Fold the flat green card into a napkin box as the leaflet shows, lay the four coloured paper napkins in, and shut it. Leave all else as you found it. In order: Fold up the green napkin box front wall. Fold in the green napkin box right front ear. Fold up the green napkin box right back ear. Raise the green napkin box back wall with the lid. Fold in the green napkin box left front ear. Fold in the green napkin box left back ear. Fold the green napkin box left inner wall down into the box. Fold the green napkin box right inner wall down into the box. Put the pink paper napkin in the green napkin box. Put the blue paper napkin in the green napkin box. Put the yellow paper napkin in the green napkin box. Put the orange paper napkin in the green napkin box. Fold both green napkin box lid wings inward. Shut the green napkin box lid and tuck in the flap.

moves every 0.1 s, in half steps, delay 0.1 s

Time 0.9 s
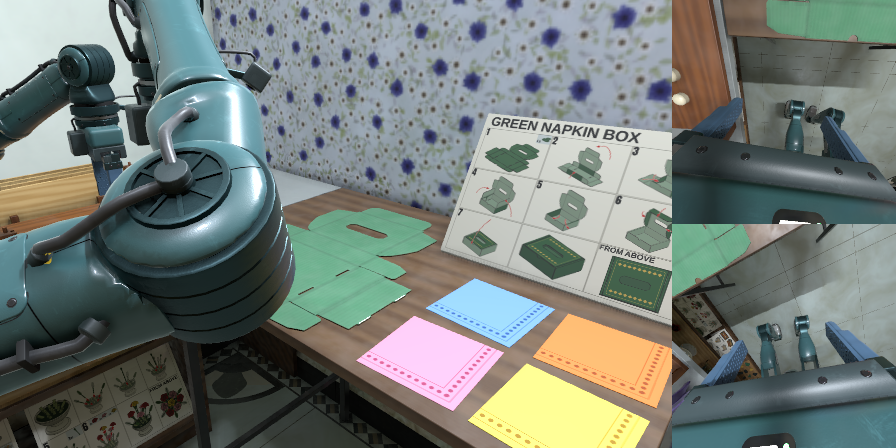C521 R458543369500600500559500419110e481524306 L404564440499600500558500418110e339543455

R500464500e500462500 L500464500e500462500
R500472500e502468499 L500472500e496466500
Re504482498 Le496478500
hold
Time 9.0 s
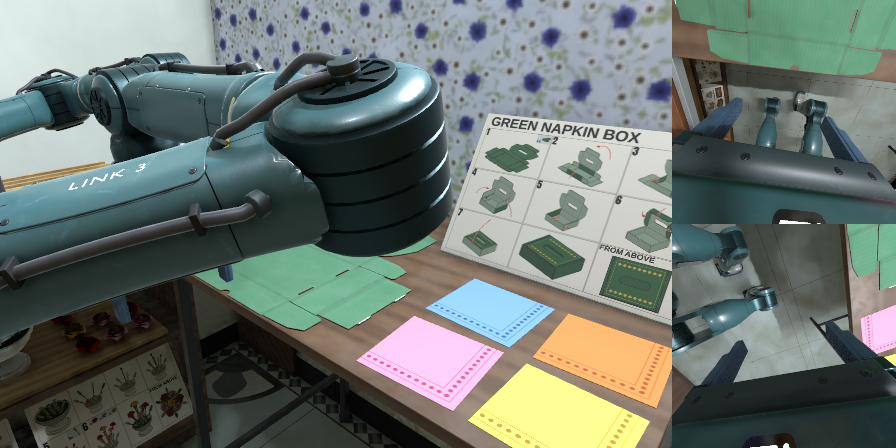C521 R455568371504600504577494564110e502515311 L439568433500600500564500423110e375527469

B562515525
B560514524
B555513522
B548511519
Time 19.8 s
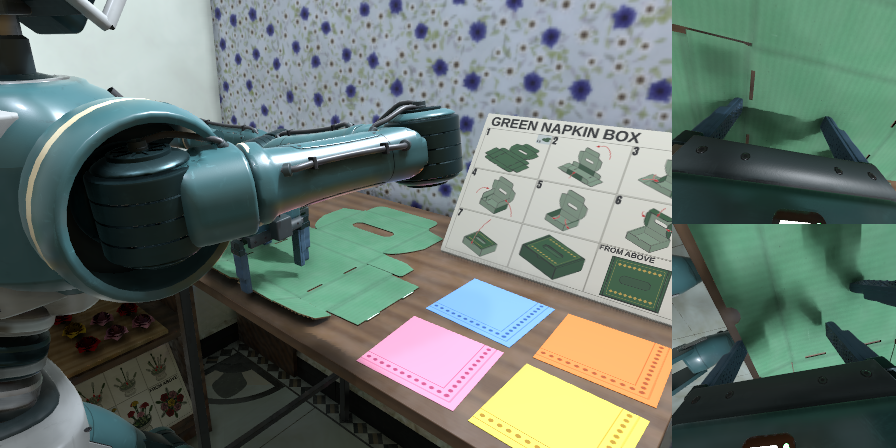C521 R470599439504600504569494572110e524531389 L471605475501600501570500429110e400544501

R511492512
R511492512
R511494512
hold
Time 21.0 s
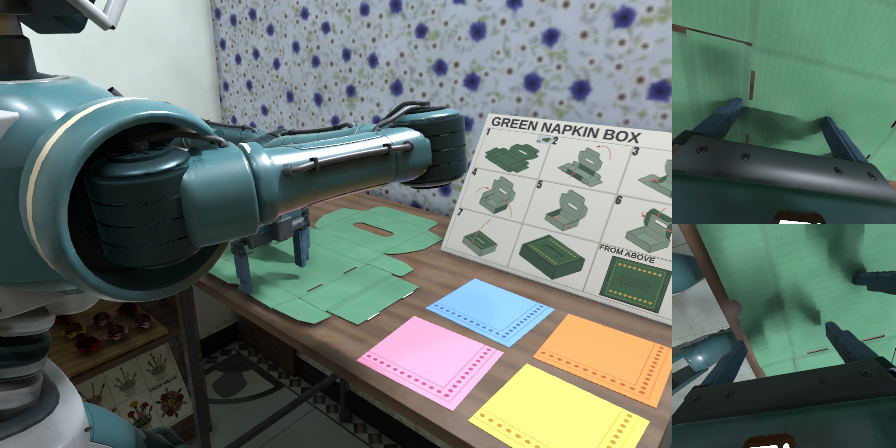C521 R471599436504600503570495571110e525531387 L471605475500600501570500429110e400544501

R516524482
R516520491
R514512501 L493534504504502507500
R515502510 L493532504
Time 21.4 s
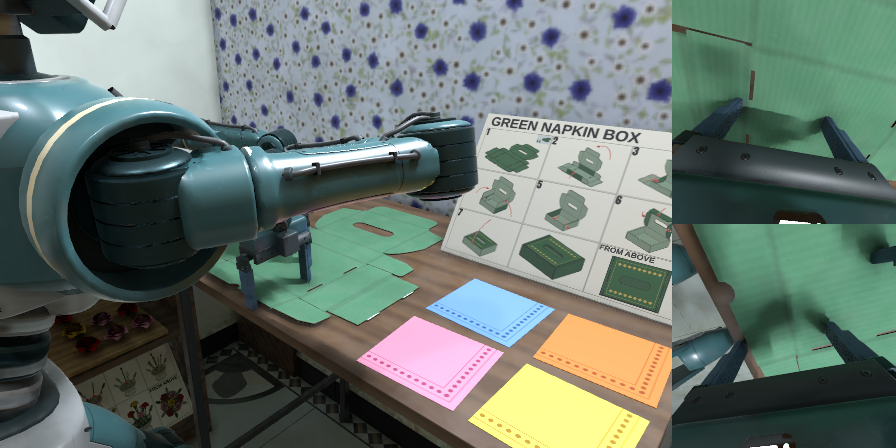C521 R473603432503600504570495571110e527533383 L471605475500600501570500429110e400544501

R517500514500500500500
R514498513
R510488510
R511480512
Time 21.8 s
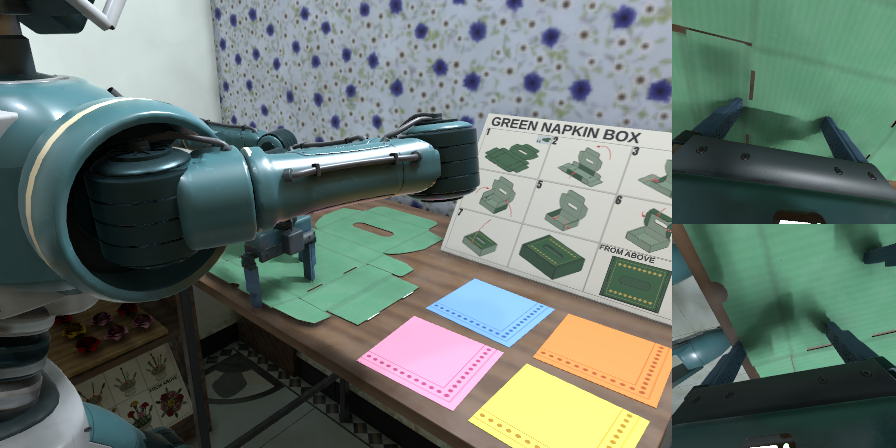C521 R475603433503600503570496572110e528533382 L471605475500600501570500429110e400544501

R515474515 L493532504
R516472516
R520470521
R521470523502500499486
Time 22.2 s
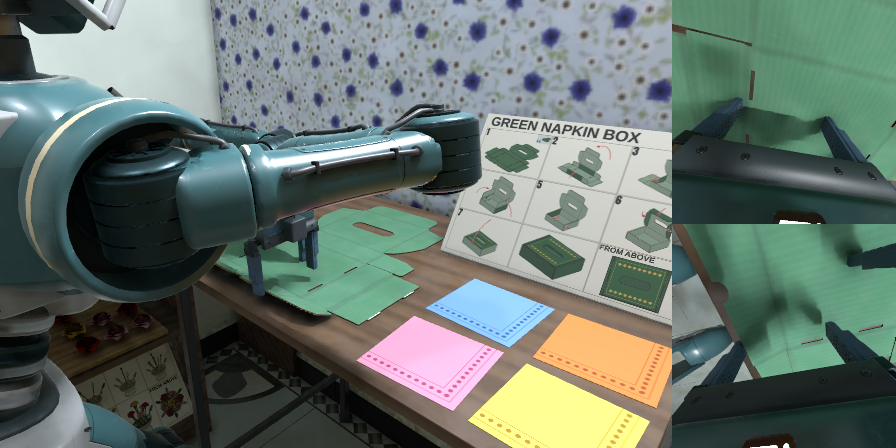C521 R476597435503600503570496572110e528531382 L471605475500600501571500429110e401544501

R521474523 L493532504504502507500
R521480523503500496475
R525488525504502495500
R522496524504502495478
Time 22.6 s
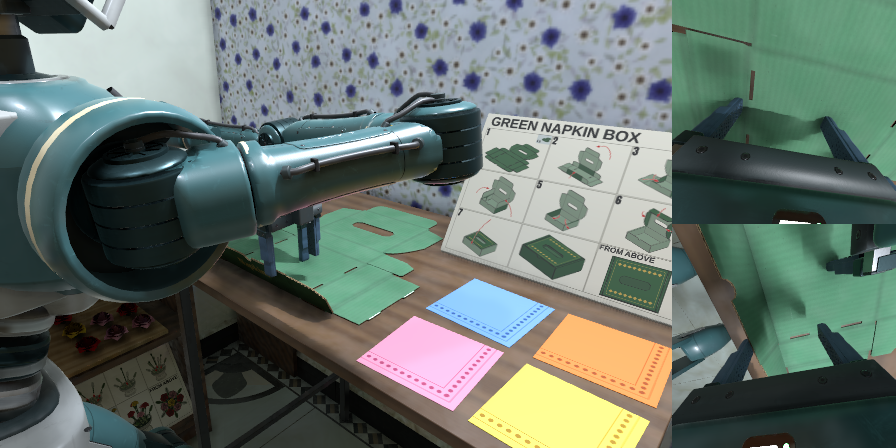C521 R479591437503600503569496572089e528528381 L471605475501600501571500429110e401544501

R521500523e497490504
R521504523502500499479
R520508521
R519514519502500499482
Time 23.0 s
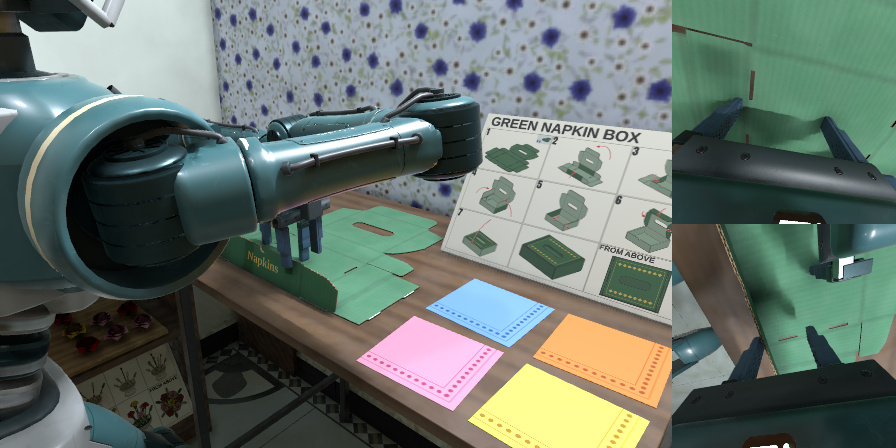C521 R483591441504600504570495572059e528526382 L471605475500600501571500429110e401544501

R517520518
R517526518501500497490 L494532506504500507500
R513530516
R512534514504500498500 L495532507
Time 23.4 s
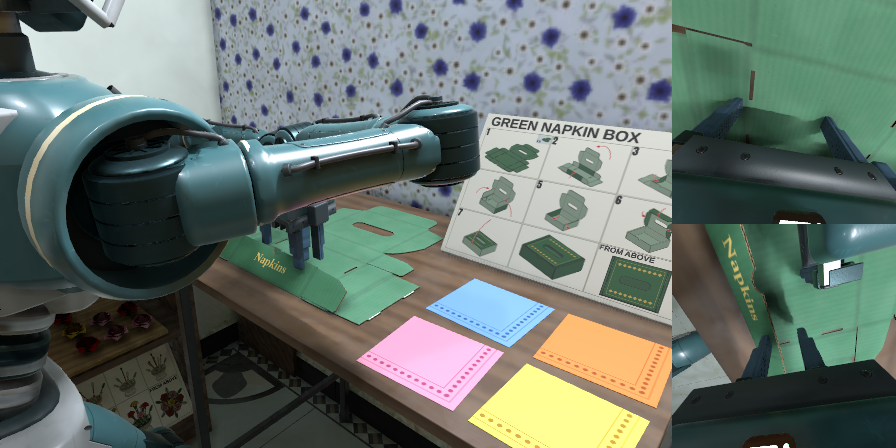C521 R486594444504600504569494572037e527529382 L471605475500600501571500429110e401544501

R511540512 L497532506504498507500
R513546511
R510548510501502497500
R509548509
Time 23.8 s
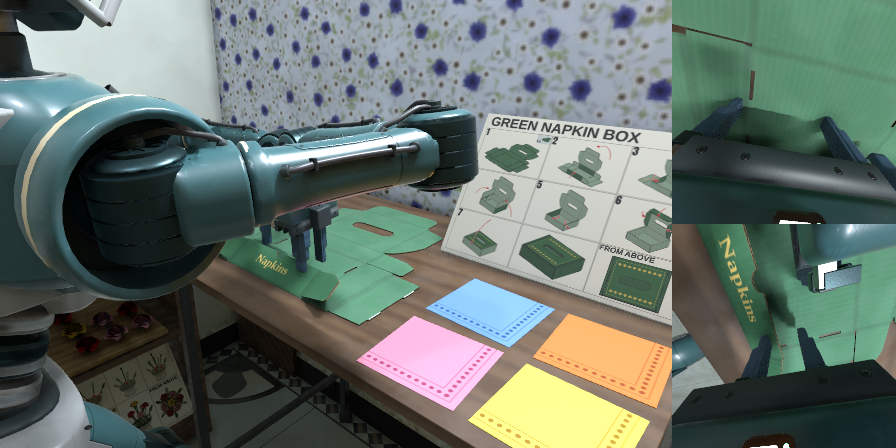C521 R486596445504600505569493572037e527530383 L471605475500600501571500429110e401544501

R508546507
hold
hold
hold
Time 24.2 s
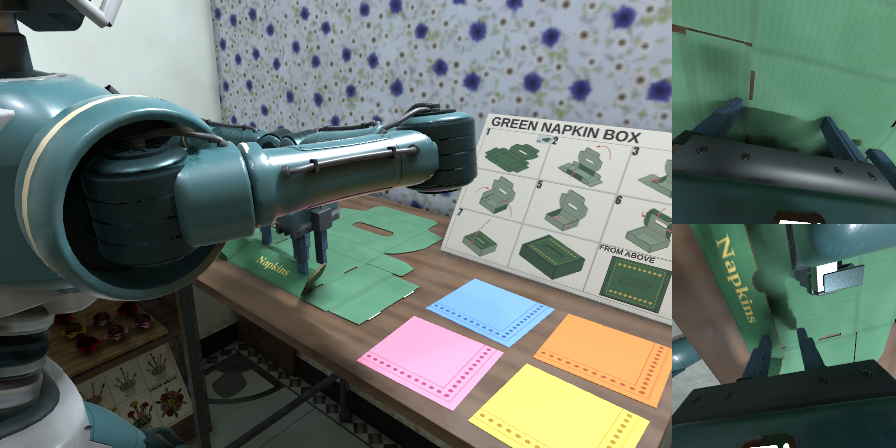C521 R487598446505600505569493572035e527531383 L471605475500600501571500429110e401544501

hold
hold
hold
hold
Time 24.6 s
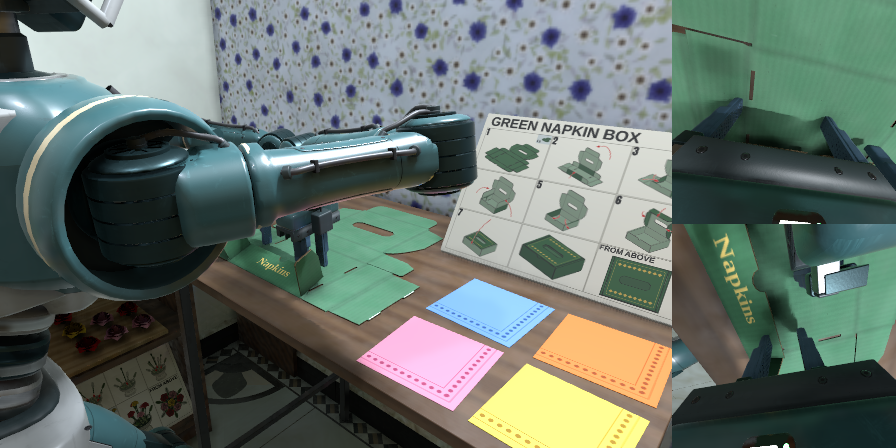C521 R487599446505600506569492572036e527531383 L471605475500600501571500429110e401544501

R493500492
R485476481500500500500
R479466461
R476474443500500500494e510474472
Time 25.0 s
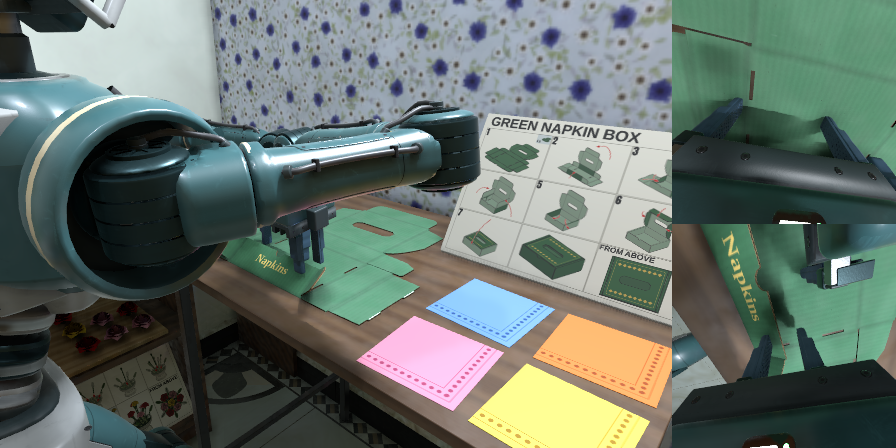C521 R485595443505600506569492572036e528530382 L471605475500600500571500429110e401544501

R482494425496500502500
R494512417496500505500
R505522413493500508500
R516524421490502510500
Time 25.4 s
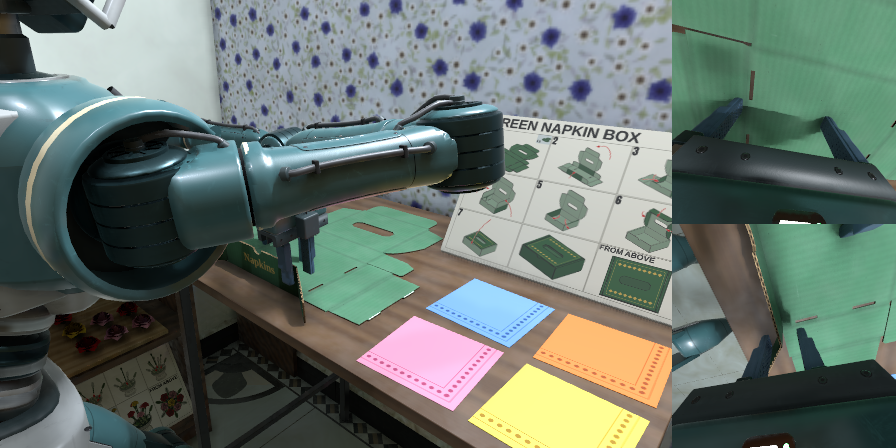C521 R482594426504600504569494572036e531527373 L471605475500600500571500429110e401544501

R543518458492506507500
R568508495496512502500
R566504517499522503500
R552504524502532504500
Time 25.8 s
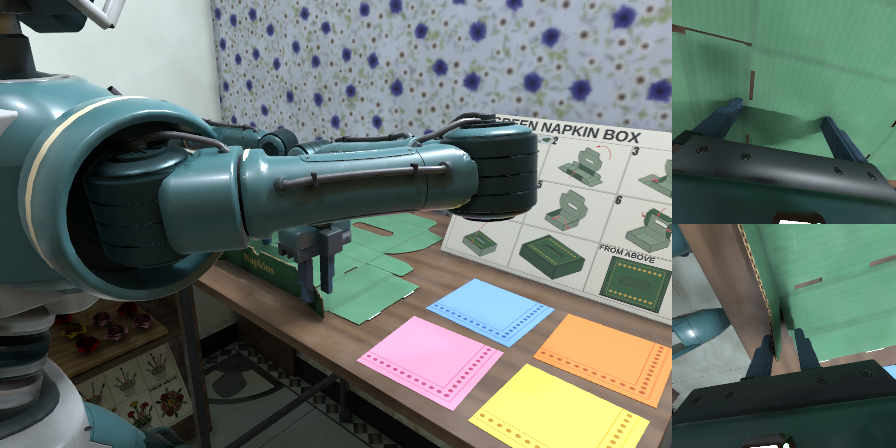C521 R492597419500600501574500567030e534530359 L471605475500600500571500429110e401544501

R538504525503536505500
R529504525503536505500
R522504524503536505500e500500500
R517504523504536507500e501498497
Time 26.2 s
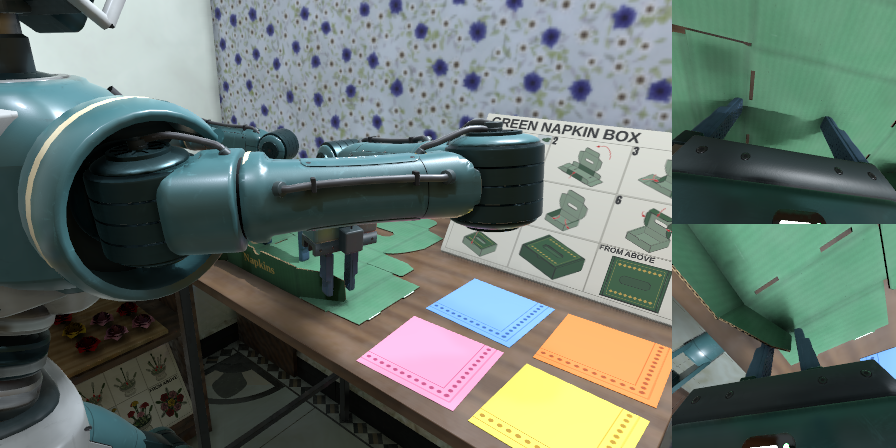C521 R499597424496600503589502546030e535531356 L471605475500600500571500429110e401544501

R514502522504536507500
R512504523504536507500
R506506524501536506500
R502504524501536506500
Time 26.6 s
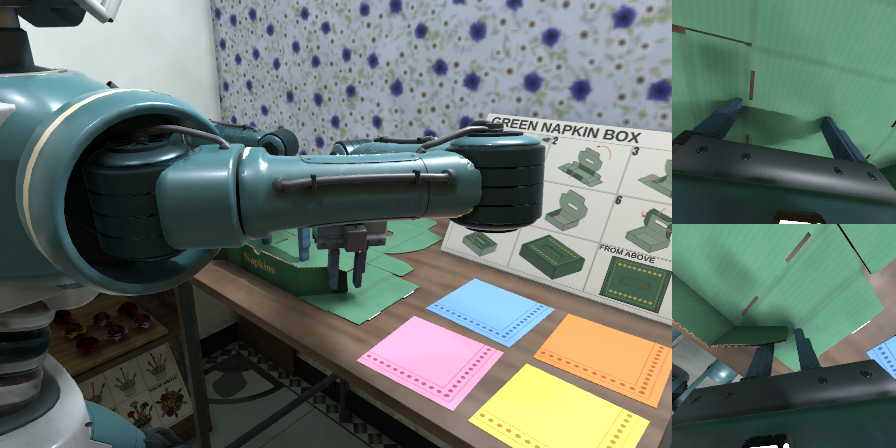C521 R501597428492599508598506521030e535532356 L471605475500600500571500429110e401543500

R499504523499536507500
R499504523499536507500
R495504523499536507500
R490504524499536507500e499498514 Le505510497
